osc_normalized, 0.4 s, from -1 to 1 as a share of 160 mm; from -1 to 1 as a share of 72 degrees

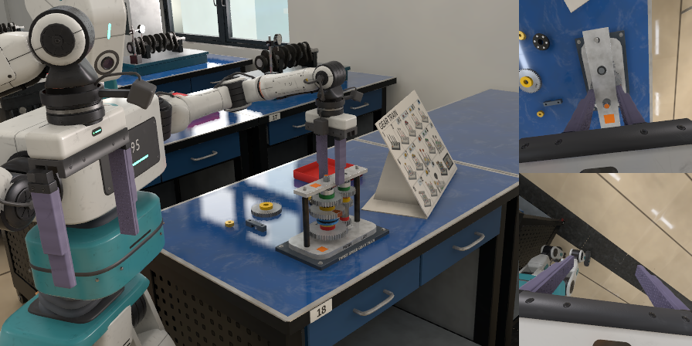R 333 -384 397, 0 0 -100, 0 -100 0, 128. L 416 462 183, 0 0 -100, 88 -47 0, 44. Base. Camera 769 -944 731, -34 88 -34, 94 34 -6

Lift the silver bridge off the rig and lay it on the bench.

[0.000, 0.000, 0.000, 0.000, 0.000, 0.000, -1.00, -0.056, 0.047, 0.257, 0.000, 0.000, 0.000, 0.49, 0.000, 0.000, 0.000]
